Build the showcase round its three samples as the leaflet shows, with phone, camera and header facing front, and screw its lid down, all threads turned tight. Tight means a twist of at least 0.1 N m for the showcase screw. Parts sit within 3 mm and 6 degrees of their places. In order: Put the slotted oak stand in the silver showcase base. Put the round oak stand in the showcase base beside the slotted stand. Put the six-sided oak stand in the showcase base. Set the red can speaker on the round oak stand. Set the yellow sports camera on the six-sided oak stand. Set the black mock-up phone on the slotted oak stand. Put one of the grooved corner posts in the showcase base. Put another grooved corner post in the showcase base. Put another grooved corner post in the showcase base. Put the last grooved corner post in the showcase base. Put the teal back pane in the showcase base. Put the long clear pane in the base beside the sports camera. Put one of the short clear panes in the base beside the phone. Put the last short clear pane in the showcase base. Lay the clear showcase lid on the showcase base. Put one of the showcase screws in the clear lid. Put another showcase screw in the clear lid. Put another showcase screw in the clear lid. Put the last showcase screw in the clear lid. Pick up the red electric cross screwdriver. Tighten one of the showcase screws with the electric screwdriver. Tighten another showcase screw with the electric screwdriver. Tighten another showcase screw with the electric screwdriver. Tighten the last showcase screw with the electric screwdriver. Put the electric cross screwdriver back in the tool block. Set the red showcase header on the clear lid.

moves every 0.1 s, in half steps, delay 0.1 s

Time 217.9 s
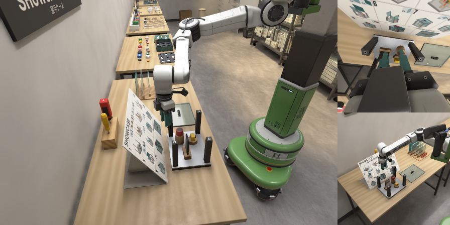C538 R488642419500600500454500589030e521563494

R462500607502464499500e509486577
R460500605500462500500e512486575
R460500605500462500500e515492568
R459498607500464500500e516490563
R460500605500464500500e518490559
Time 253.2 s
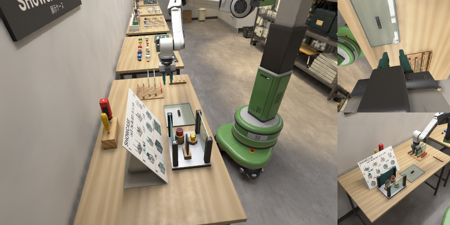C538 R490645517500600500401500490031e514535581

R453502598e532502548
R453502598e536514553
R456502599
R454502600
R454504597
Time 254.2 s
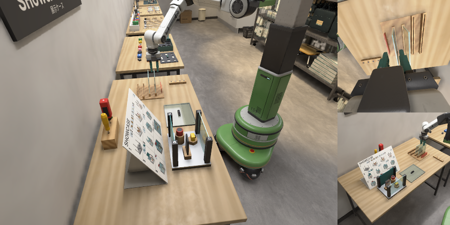C538 R467648567500600499401500490031e527538601

R494500509
hold
R500500500
hold
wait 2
R503514500502498499500
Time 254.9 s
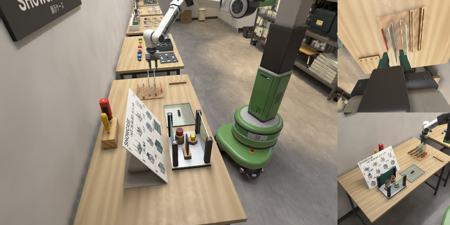C538 R465648570500600500401500490031e528539601

R504528502
R504538502500498500500e500538503
R501538502
R501536502e507546507
R500528500e505534504
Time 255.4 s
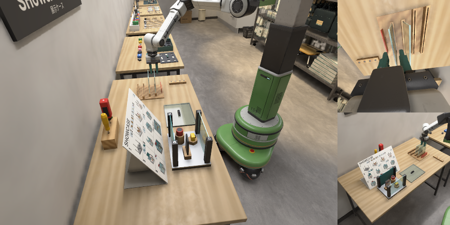C538 R466655571500600500401500489031e528545602

R501514502
hold
hold
R500500500500500500469
hold
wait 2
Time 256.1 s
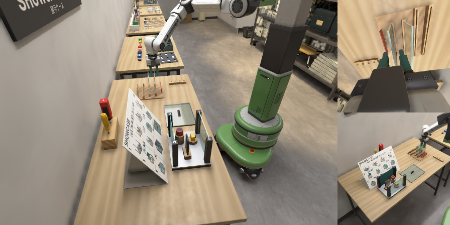C538 R466659571500600500401500489031e528550602

hold
hold
hold
hold
hold
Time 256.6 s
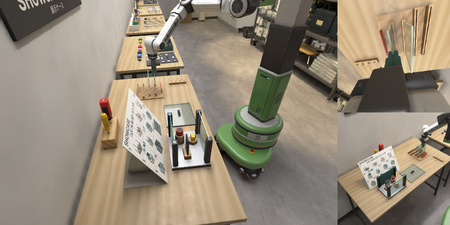C538 R465659571500600500401500489003e528550602

hold
R503476500
R502454499
R502450496
R505462484500494497500
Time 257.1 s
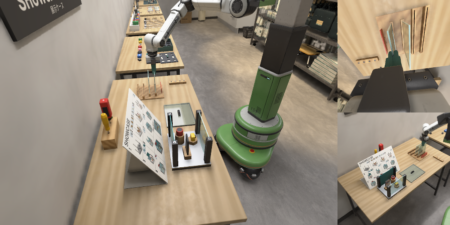C538 R466653570499600500401500489002e529547603

R511470460500490500500e495472494
R521474433500484500500e487472485
R527472414500480500500e483472480
R528466403500478500500
R532470398499478498500
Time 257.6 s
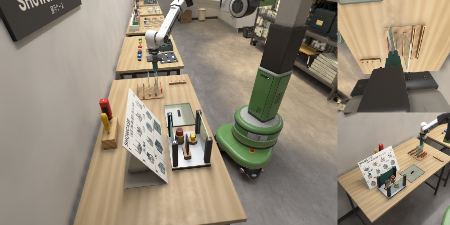C538 R470645555500600501403500476002e527539600

R532466398499476498500e473482466
R530466399500476500500e471478460
R530468399500476500500e469478454
R532470398499476498500e468482449
R532466398500476500500
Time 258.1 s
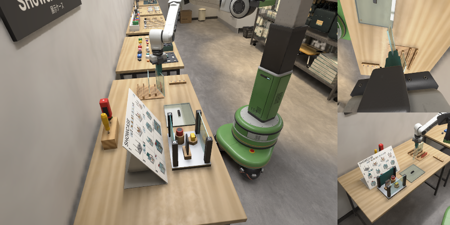C538 R478637528500600501411500455002e520534591

R532466398500476500500
R529468397500476500500
R530468399499478498500e470488435
R532468398497478500500e472484431
R530466399498476501500
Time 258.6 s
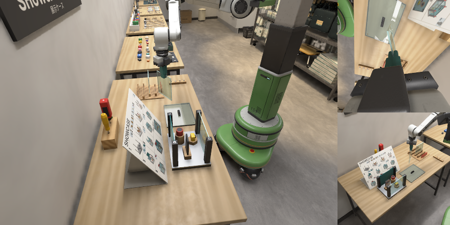C538 R487628500501600500422501437002e511531575

R530466399500476500500
R532466398500476500500e478492419
R532468398500476500500e482490414
R530468399500476500500e487492413
R530468399500478500500e491494415
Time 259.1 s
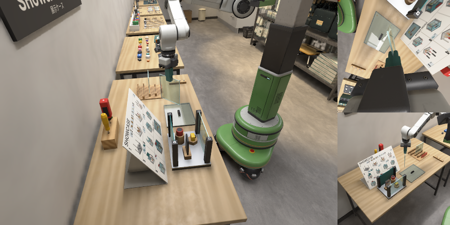C538 R495619473500600501438500421002e505528554

R532466398498478501500e495492415
R532466398497476500500e499496410
R530468399499476498500e503498409
R530468399500476500500e507502408
R532466398498476501500e513498406
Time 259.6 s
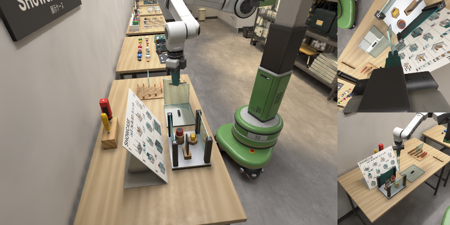C538 R503611446501600500456500410002e504527531

R532466398498476501500
R530466399500478500500
R530468399500478500500e529502404
R532468398500476500500e537502404
R530470399498474501500e541506406
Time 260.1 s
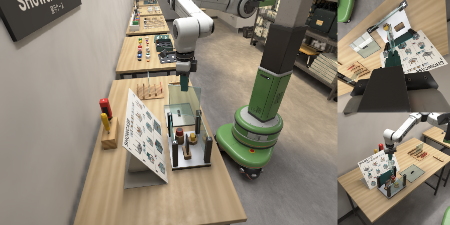C538 R511602419501600500477500403002e509527506

R529490404498474501500e543518409
R527512414498472501500e543528417
R520544436500472500500e535546435
R512566459500474500500e524552455
R506564481498480501500e510540480
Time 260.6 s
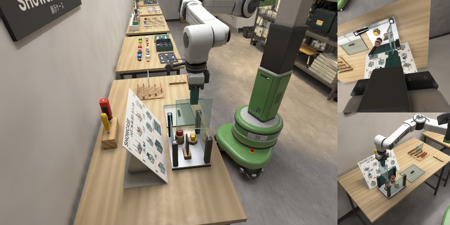C538 R518606397501600501502501400002e520533483

R503546493498488501500e504524492
R498524501498494501500
R500512503
R500502500
hold
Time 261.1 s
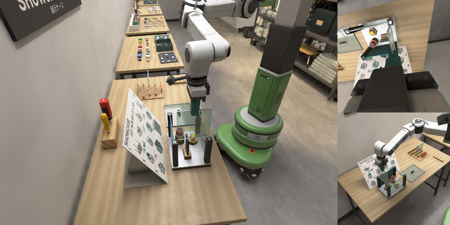C538 R518615395500600500510500401002e522540480

hold
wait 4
R498500501
R497504502
R494508502500500497500
R496508501
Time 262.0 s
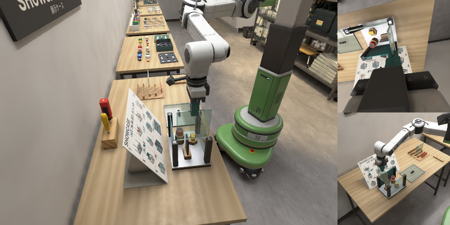C538 R518615395500600500510500401002e522540480

R500508500500500500500
R501510502
R501512502
R500510500
R500508500
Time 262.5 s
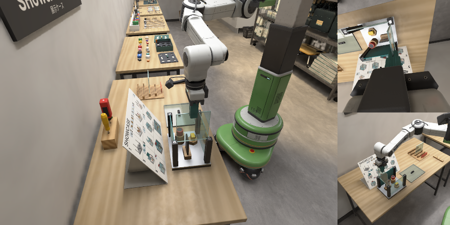C538 R517618395500600500510500401002e521542480

hold
hold
hold
R500518500
R500540500
